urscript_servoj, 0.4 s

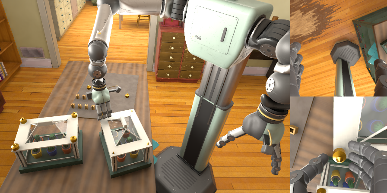R joints 95 33 -116 88 -66 5 70, 569 -207 174, 0 2 -100, 25 97 2, 36, tips 0 -28 145, 23 25 146, 0 26 147, -23 25 146. L joints 145 60 -140 116 -80 22 -110, 448 383 377, -1 0 -100, 40 -92 0, 126, tips 0 76 145, 23 -74 147, 0 -74 147, -23 -74 147. Torso joints 925. Base. Camera 931 440 847, -56 -56 -61, -74 67 6
servoj([1.6551, 0.5687, -2.0164, 1.5371, -1.1550, 0.0873, 1.2208]) # right
rq_move(182) # right
set_thumb([0.000, -0.028, 0.145]) # right
set_index([0.023, 0.025, 0.146]) # right
set_middle([0.000, 0.026, 0.147]) # right
set_ring([-0.023, 0.025, 0.146]) # right
servoj([2.5282, 1.0530, -2.4506, 2.0235, -1.3917, 0.3779, -1.9211]) # left
rq_move(0) # left
set_thumb([0.000, 0.076, 0.145]) # left
set_index([0.023, -0.074, 0.147]) # left
set_middle([0.000, -0.074, 0.147]) # left
set_ring([-0.023, -0.074, 0.147]) # left
set_torso([0.925])
set_base([0.000, 0.000, 0.0000])

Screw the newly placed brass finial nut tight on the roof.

servoj([1.7435, 0.5155, -2.1675, 1.5351, -1.0573, 0.1807, 0.4105]) # right
set_thumb([0.000, -0.028, 0.144]) # right
servoj([2.5315, 1.0523, -2.4497, 2.0227, -1.3949, 0.3813, -1.9223]) # left
set_torso([0.923])
set_base([0.000, 0.000, -0.0002])
